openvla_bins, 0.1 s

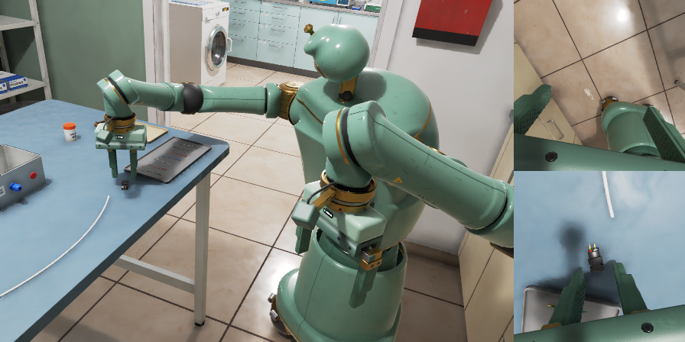R -330 3 998, -9 87 48, -99 -3 -14, 34. L 103 142 578, -9 87 48, -53 -45 72, 110. Camera 548, 9 -87 -48

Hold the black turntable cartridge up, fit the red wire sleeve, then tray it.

127 131 130 128 128 128 79 128 128 128 128 128 128 255
